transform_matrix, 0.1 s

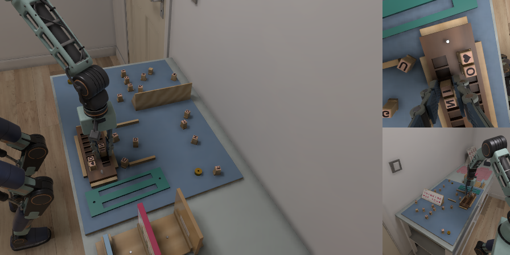R 413 -351 55, -1 1 -100, -100 1 1, 25. Base. Camera 359 -949 781, 37 59 -72, 90 -43 11
matrix: -0.006 -1.000 -0.011 0.413 -1.000 0.006 0.009 -0.351 -0.009 0.011 -1.000 0.055; gripper: 0.025
base: 0.000 0.000 0.000

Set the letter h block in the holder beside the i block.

matrix: -0.005 -1.000 -0.010 0.413 -1.000 0.005 0.008 -0.351 -0.008 0.010 -1.000 0.061; gripper: 0.032
